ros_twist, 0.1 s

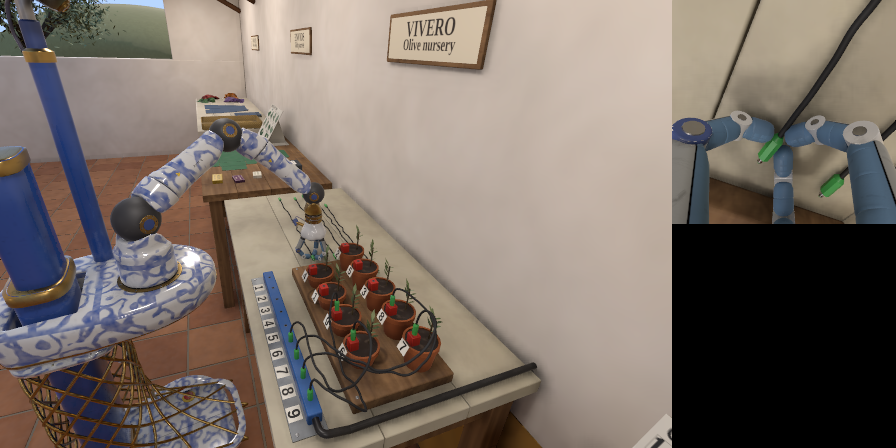R 574 68 -1, 0 0 -100, 99 -12 0, 13, tips 0 -18 132, 8 5 132, -14 8 132. Base. Camera 143 -928 680, 41 79 -45, 89 -45 3

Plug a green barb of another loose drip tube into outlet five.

twist: {linear: {x: 0.000, y: 0.000, z: 0.000}, angular: {x: 0.00, y: 0.00, z: 0.00}}
gripper: {position: 0.013}
thumb: {thumb_x: 0.000, thumb_y: 0.000, thumb_z: 0.000}
index: {index_x: -0.024, index_y: -0.008, index_z: 0.001}
middle: {middle_x: 0.000, middle_y: 0.000, middle_z: 0.000}
cmd_vel: {linear: {x: 0.000, y: 0.000}, angular: {z: 0.00}}
